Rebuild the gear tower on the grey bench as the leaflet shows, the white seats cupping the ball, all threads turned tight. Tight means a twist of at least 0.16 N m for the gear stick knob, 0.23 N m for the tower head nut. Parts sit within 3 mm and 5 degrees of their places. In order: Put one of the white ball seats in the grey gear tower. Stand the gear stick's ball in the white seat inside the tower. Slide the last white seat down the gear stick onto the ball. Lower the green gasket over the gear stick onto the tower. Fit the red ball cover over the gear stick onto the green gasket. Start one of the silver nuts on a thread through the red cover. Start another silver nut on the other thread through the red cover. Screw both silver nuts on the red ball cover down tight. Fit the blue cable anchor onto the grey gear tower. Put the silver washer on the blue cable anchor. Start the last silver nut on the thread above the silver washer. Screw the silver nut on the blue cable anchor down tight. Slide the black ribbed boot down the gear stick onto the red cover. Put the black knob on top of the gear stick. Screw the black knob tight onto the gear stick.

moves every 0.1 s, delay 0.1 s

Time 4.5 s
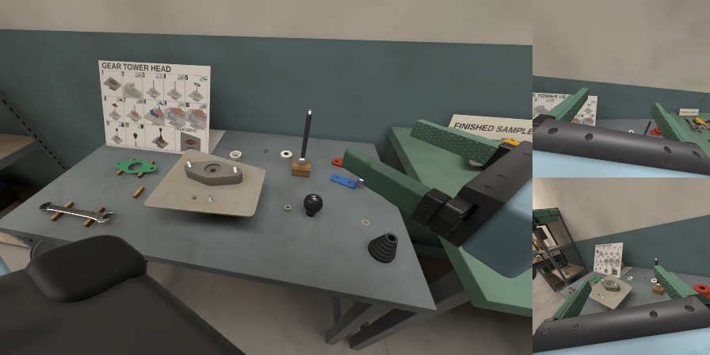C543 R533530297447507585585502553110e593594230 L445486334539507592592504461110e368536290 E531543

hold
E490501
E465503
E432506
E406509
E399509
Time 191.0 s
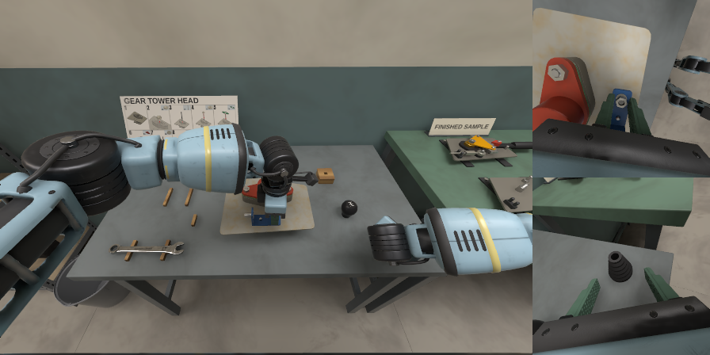C546 R601632321568561541552500414078e624555276 L506622327500600500504500400025e436551300 E500546

L500501500500450500500
L501500500500449500500
L500500499500449500500
L500500499500453500500
L500500500500471500500
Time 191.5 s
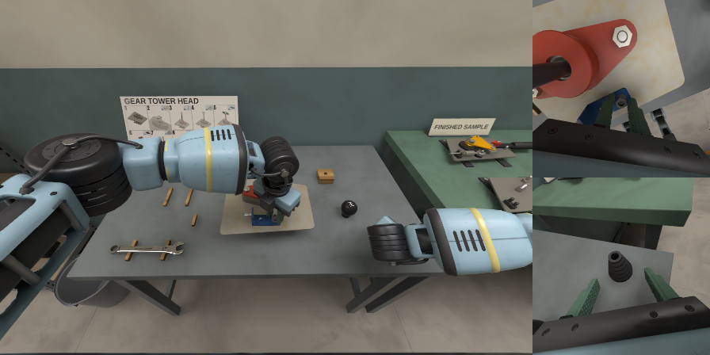C546 R601632321568562541552500414078e624555276 L506622327499600500583501444025e436552300 E500546

L500500500500493500489
L500500500500519500500
L500500500500539500500
L500500500500548500500
L500500500500550500500
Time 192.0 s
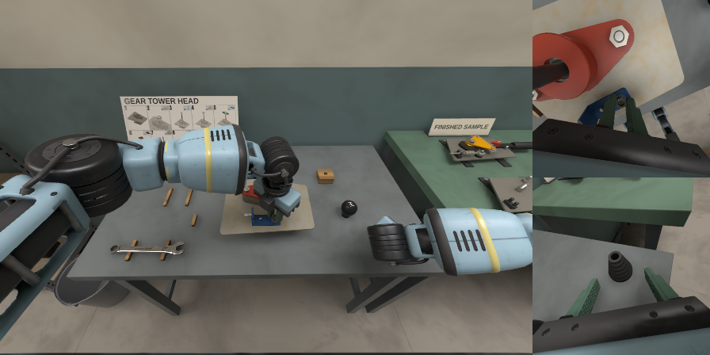C546 R601632321568562541552500414078e624555276 L506622327500600500569501428018e436552300 E500546

L499500500500551500500
L499500500501551501500
L499500501501550501500e501495501
L499500501500550501500
L499500501500551501500
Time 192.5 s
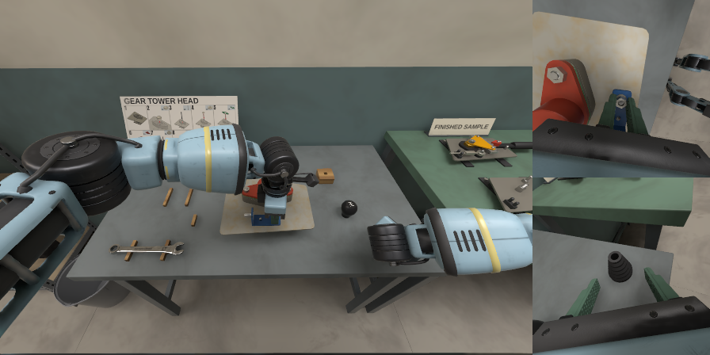C546 R601632321568562541552500414078e624554276 L506622327500600500483500401018e436551300 E500546

L499500501500547500500
L499500501500529500500
L500500501501508500510
L500500501501481500506
L500500501500460500500
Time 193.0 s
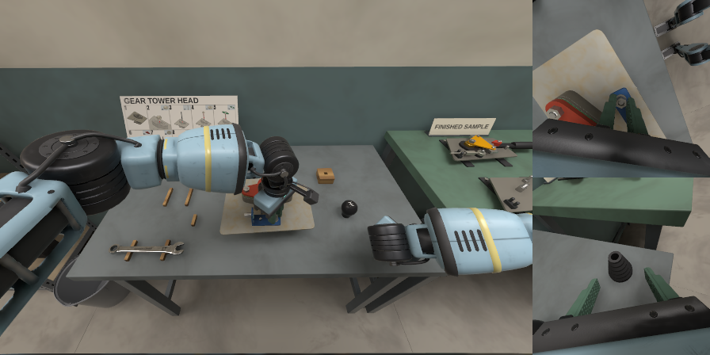C546 R601632321568562541552500414078e624554276 L506622327500600500435500424018e436550300 E500546

L500500501499451500500
L500500500500450500500
L500500500500449500500
L500500500500449499500e500498500
L500500500500450499500
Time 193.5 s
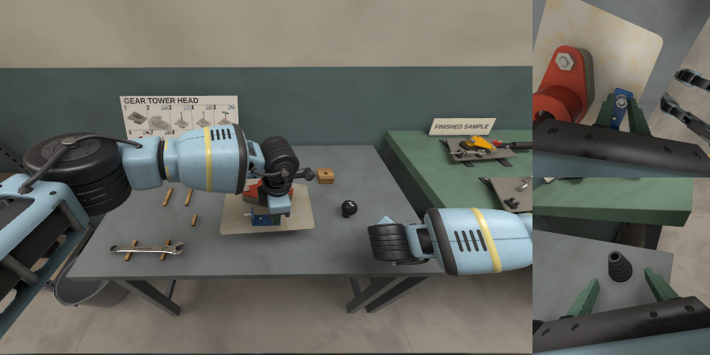C546 R601632321568562541552500414078e624554276 L506622327499600500524500403024e436551300 E500546

L500500500500450500500
L500501500500450500500
L500500500500453499500
L500500500500470499500
L500500500500492500489
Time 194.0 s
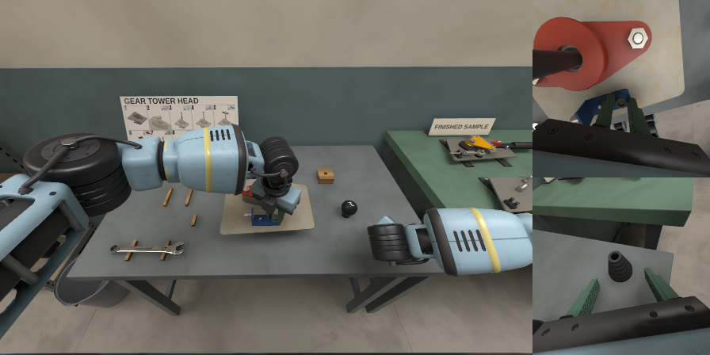C546 R601632321568562541552500414078e624555276 L506622327500600501590500456024e435552300 E500546

L500500499500519501500
L500500500500540501500
L500500500500549501500
L499500500500550500500
L499500500500551500500
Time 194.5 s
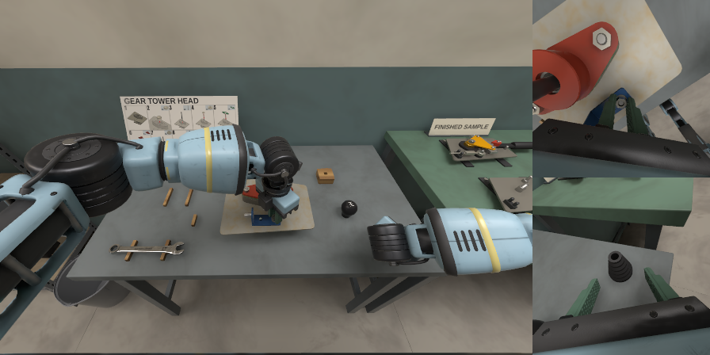C546 R601632321568562541552500414078e624555276 L506622327500600500555500416019e436552300 E500546

L499500500501550501500
L499500500501550501500
L499500501500551501500
L499500501500551501500e500495500
L499500501501547501500
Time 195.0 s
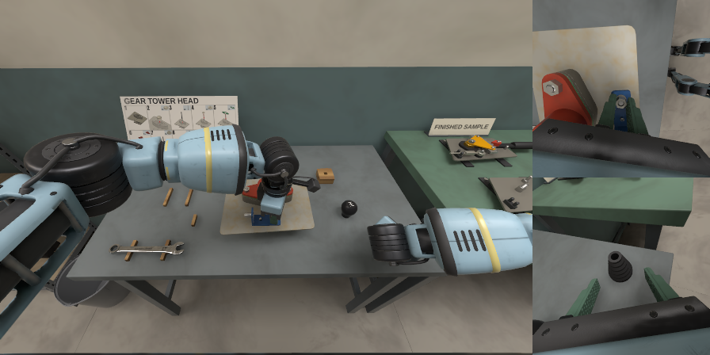C546 R601632321568562541552500414078e624555276 L506622327500600500465500406019e436552300 E500546

L499500501501529500500
L499500502500507500510
L499500502500481500505
L499500502501460500500
L500500500500451500500
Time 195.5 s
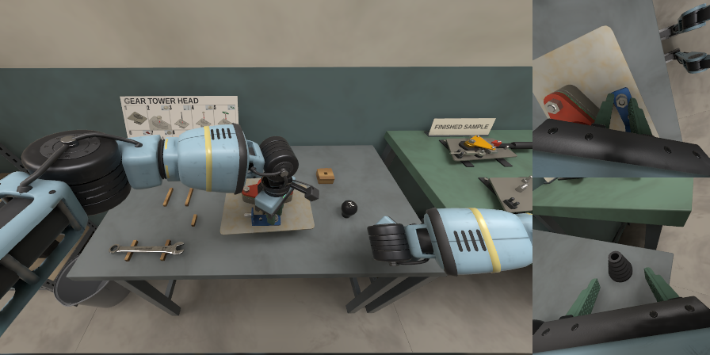C546 R601632321568562541552500414078e624555276 L506622327500600500444500417026e436551300 E500546

L500500499500450500500
L501500500500450499500
L501500500500450499500
L500500500500449500500
L500500500500449500500e500498500
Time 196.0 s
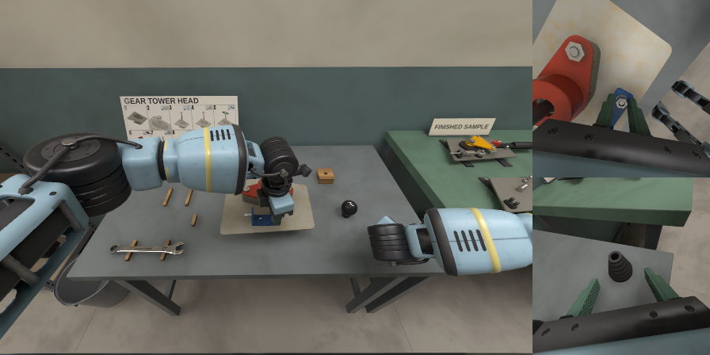C546 R601632321568562541552500414078e624555276 L506622327500600500540500409024e436552300 E500546

L500500500500450499500
L500500500500453499500
L500500500500470500500
L500500500500489500500
hold
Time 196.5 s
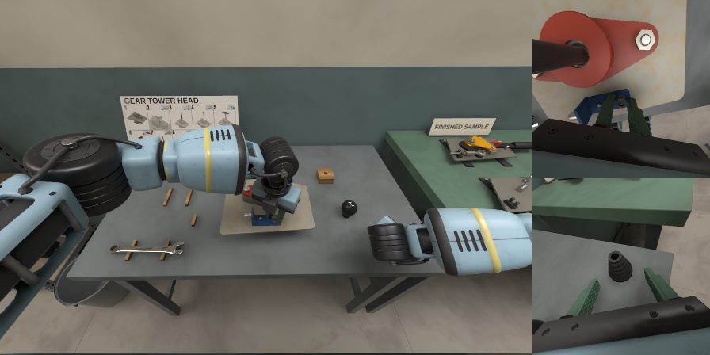C546 R601632321568562541552500414078e624554276 L506622327500600501591501459024e436552300 E500546

hold
L500500500500521500490
L500500500500542501500
L500500500500550501500
L500500500500550501500
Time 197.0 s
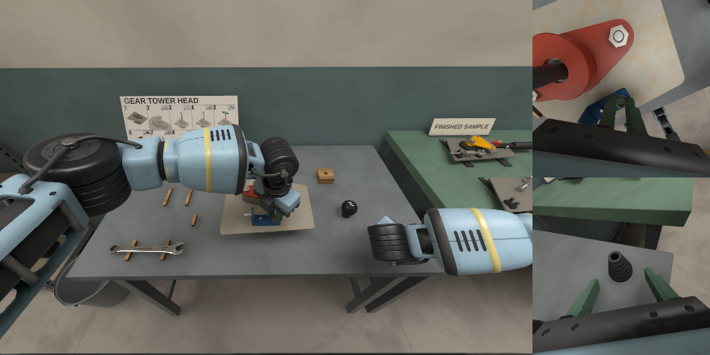C546 R601632321568562541552500414078e624554276 L506622327500600501575501434017e436552300 E500546

L499500500500550500500
L499500500500551500500
L499500500500551501500
L499500501501551501500e501496500
L499500501501551500500
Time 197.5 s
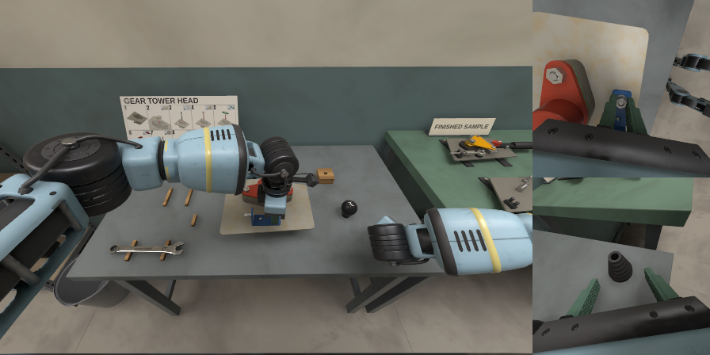C546 R601632321568562541552500414078e624555276 L506622327500600500483500402017e436551300 E500546

L499500501500547500500
L499500501500529501500
L499500501501507501507
L499500501501481500500
L499500501500461500500
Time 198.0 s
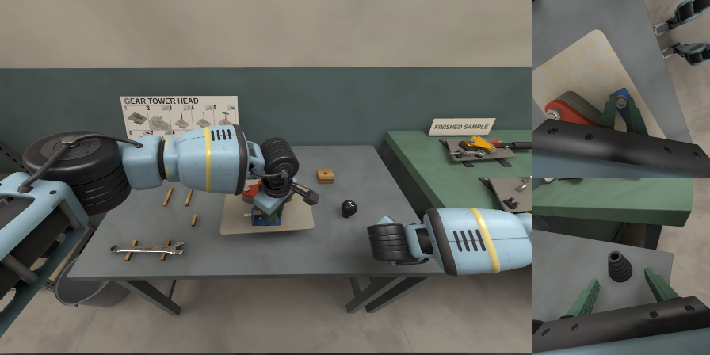C546 R601632321568562541552500414078e624555276 L506623327499600501438500422023e436551300 E500546

L500500500499451500500
L501500500500449499500
L501500500500449499500e499498500
L500500500500450500500
L500500500500450500500
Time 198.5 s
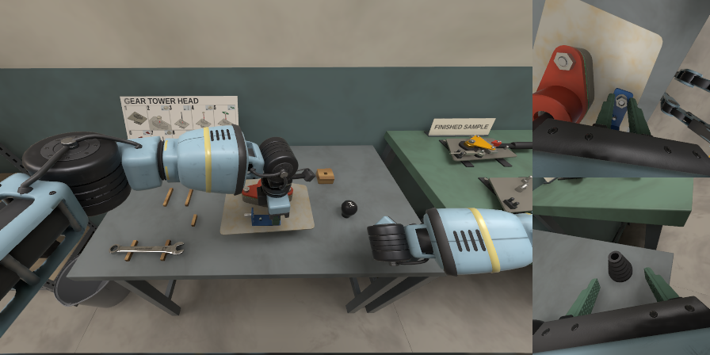C546 R601632321568562541552500414078e624555276 L506623327500600500523500403024e436551300 E500546

L500500500500450500500
L500500500500449499500
L500500500500453499500
L500500500500470500500
L500500500500492500490
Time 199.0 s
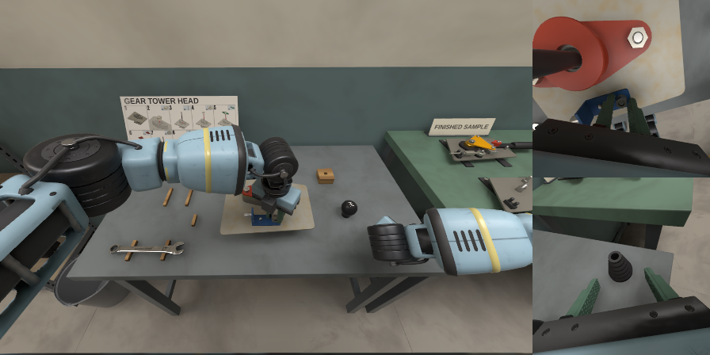C546 R601632321568562541552500414078e624555276 L506623327500600501587500450024e435552300 E500546

L500500500500519500500
L500500500500540500500
L500500500500549501500
L500500500500550501500
L499500500500550501500
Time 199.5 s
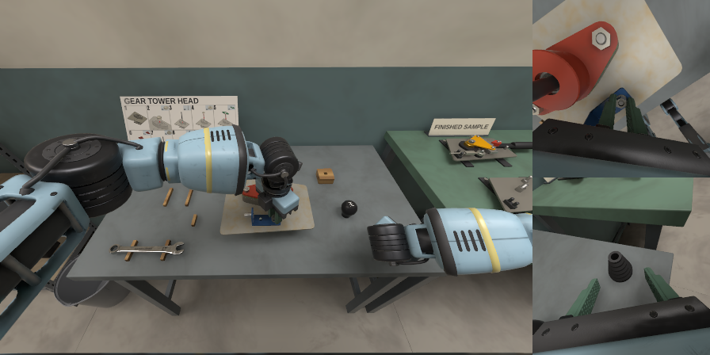C546 R601632321568562541552500414078e624555276 L506623327500600500554501416018e436552300 E500546

L499500500500551500500
L499500501500551500500
L500500501501551500500e501496501
L500500501501551500500
L500500501501547501500
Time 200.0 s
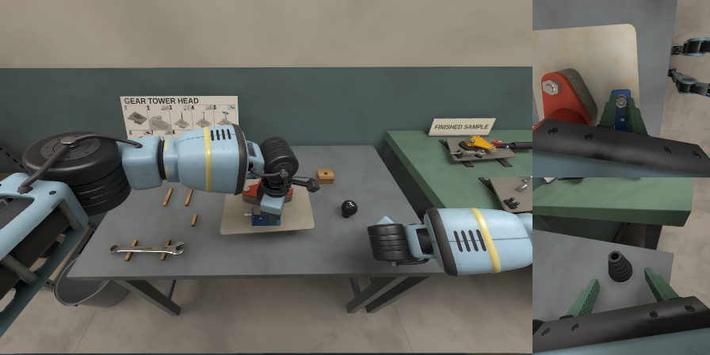C546 R601632321568561541552500414078e624554276 L506622327500600500464500407017e436551300 E500546

L500500501500529501500
L500500501500507500510
L500500501500481499507
L500500501500461500500
L500501499500451500500
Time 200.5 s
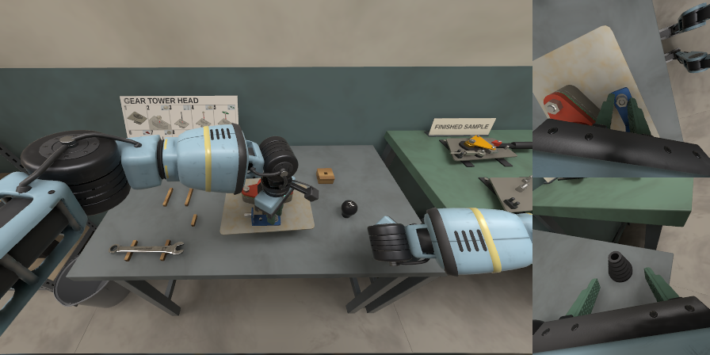C546 R601632321568562541552500414078e624554276 L506622327500600500450500413024e436551300 E500546

L501500499500449500500
L500500500500450499500
L500500500500450499500
L500500500500449500500e501498500
L501500500500449500500
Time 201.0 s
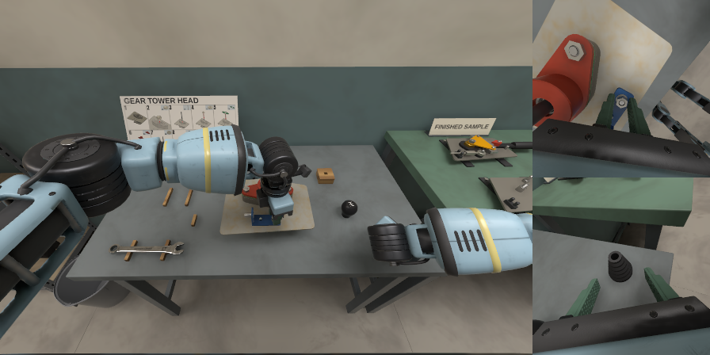C546 R601632321568562541552500414078e624554276 L506623327500600500540500408024e435552300 E500546

L501500500500449500500
L500501500500453499500
L500500500500471499500
L499500500500493500490
L500500500500519501500
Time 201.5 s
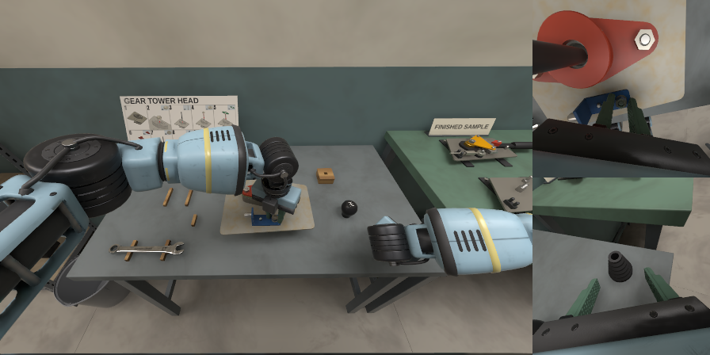C546 R601632321568562541552500414078e624555276 L506623327500600501591500458023e435552300 E500546

L500500500500539501500
L500500500500549500500
L500500500500550500500
L499500500500550500500
L499500500500551501500
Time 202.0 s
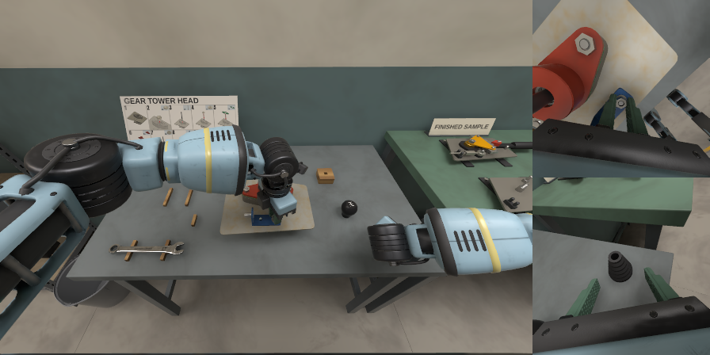C546 R601632321568562541552500414078e624554276 L506623327500600500538500407018e436552300 E500546

L500500501501551501500e501495500
L500500501501550500500
L500500501500550500500
L500500501500547501500
L500500501501530501500
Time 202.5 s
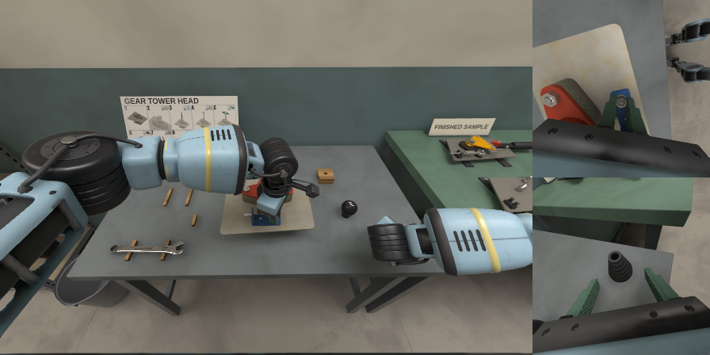C546 R601632321568562541552500414078e624555276 L506623327500600500448500414017e436551300 E500546

hold
hold
hold
L500500501500479499507
L500500501500458499500
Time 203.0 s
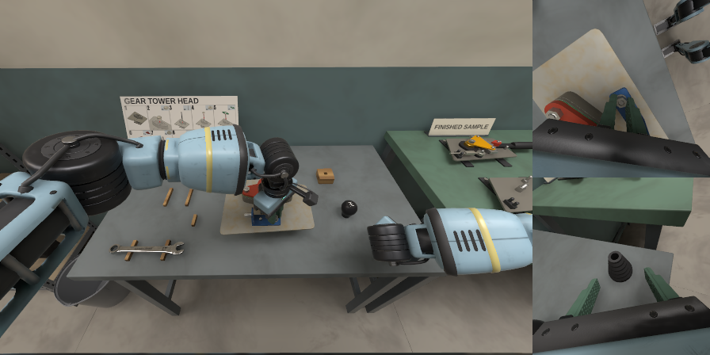C546 R601632321568562541552500414078e624555276 L506623327499600500434500425017e436551300 E500546

L500500501500450500500
L500500501500449500500
L501500500500448499500
L500500499500449499500e501498501
L500500499500450500500
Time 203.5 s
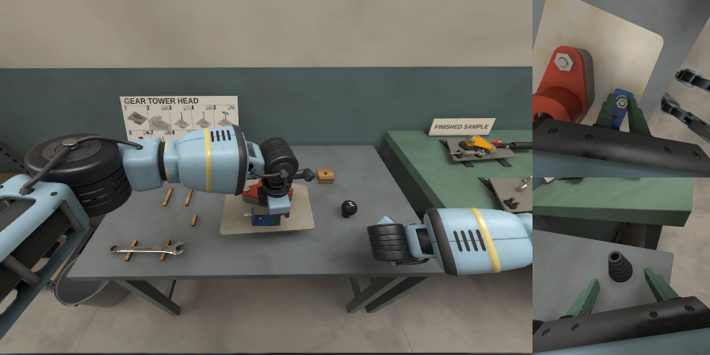C546 R601632321568562541552500414078e624555276 L506623327500600500523500403024e436552300 E500546

L500500500500449500500
L500500500500449499500
L500500500500453499500
L500500500500470500500
L500500500500492500490
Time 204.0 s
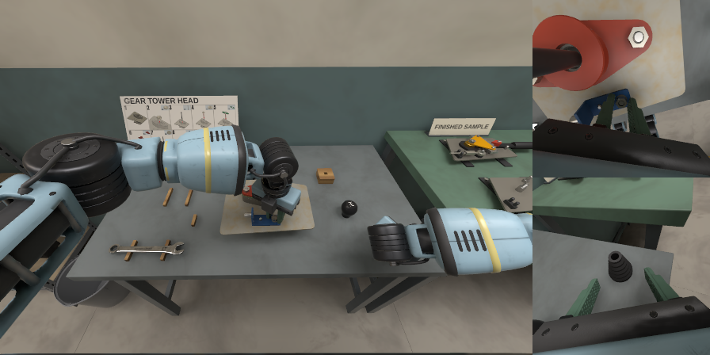C546 R601632321568562541552500414078e624554276 L506623327500600501590501456024e435552300 E500546

L500500500500519500500
L500500500500540500500
L500500500500549501500
L500500500500550501500
L500500500500550501500
